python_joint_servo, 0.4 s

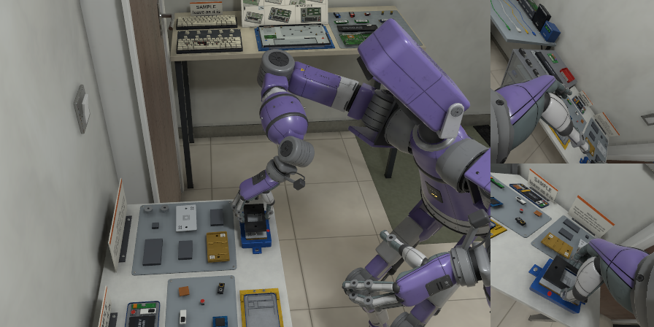R joints 148 54 -118 130 -121 83 -72, 494 -206 59, 1 1 -100, 88 -47 0, 51, tips 16 13 124, 23 79 125, 6 79 125, -10 43 56. L joints 92 50 -3 104 84 -89 88, 547 233 342, 18 -93 -31, -91 -28 31, 96, tips 15 12 123, 21 -106 124, 4 -106 125, -13 -107 122. Torso joints 311. Base. Camera 1032 613 1029, -41 -66 -63, -85 53 -1
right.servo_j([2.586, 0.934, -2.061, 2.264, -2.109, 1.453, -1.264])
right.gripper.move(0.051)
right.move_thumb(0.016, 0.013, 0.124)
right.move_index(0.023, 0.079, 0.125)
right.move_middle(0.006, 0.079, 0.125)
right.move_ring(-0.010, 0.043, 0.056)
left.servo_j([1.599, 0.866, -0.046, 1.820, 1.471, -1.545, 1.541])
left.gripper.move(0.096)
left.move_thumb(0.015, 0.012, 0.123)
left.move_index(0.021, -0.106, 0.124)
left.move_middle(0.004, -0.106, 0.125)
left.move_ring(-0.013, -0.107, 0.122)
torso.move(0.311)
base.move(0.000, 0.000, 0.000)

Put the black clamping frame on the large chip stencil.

right.servo_j([2.582, 0.935, -2.062, 2.265, -2.113, 1.451, -1.263])
right.gripper.move(0.036)
right.move_thumb(0.016, 0.032, 0.122)
right.move_index(0.023, 0.070, 0.124)
right.move_middle(0.006, 0.069, 0.123)
